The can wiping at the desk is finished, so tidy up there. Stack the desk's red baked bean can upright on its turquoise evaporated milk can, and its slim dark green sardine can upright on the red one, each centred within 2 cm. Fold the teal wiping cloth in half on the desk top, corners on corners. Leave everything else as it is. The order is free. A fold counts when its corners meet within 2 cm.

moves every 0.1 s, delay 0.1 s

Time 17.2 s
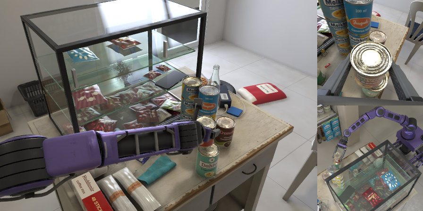C535 R542646428538553576589501455066e443593337

R502509499
hold
hold
R500499500
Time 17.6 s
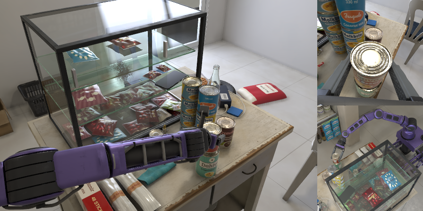C535 R543649428539553576589500454066e444595337

hold
R501501501
R501503501
R501505501
R500505500
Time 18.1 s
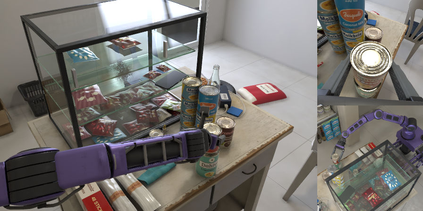C535 R543650428539553576589500454066e444596337

R500505500
R500504500
R500505500
R499505500
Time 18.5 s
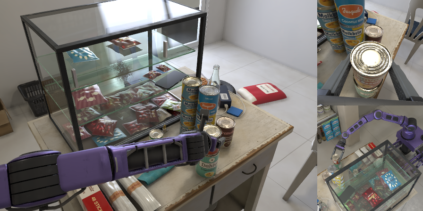C535 R543652428539552576589500454066e445597337

R500499500
hold
hold
hold
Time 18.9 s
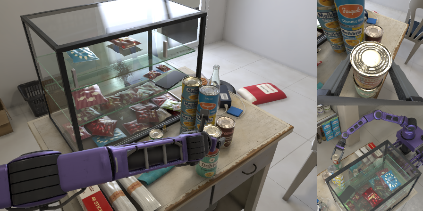C535 R543652428539553576589500454066e445597337

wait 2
R500500500500500500514
hold
R499501500
hold
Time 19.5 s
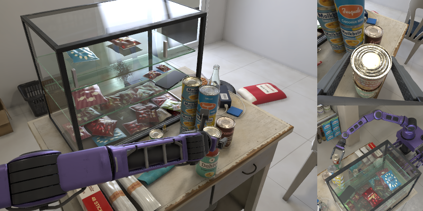C535 R543652428539553576589500454080e445597337

hold
hold
R498492494
R495482488
R492471483
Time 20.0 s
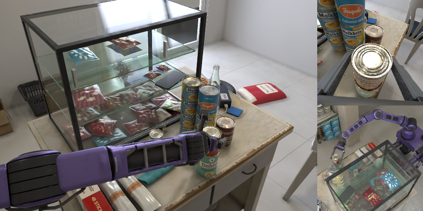C535 R542650426539553576589500454080e443594335

R487468483
R475472488
R464481497
R457491505499499501500
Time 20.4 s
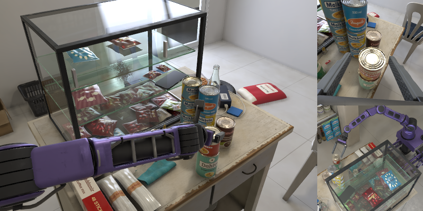C535 R532637421539553576589500454080e436581326

R455499511
R456507516
R458514518499499500500
R463521522498499501500
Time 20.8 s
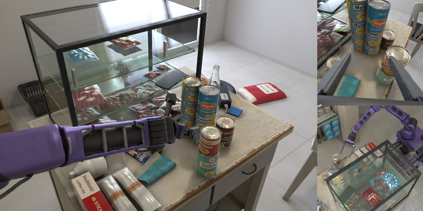C535 R512639427538554575589500455080e429572323

R469526524
R473531525
R475532525
R478528523
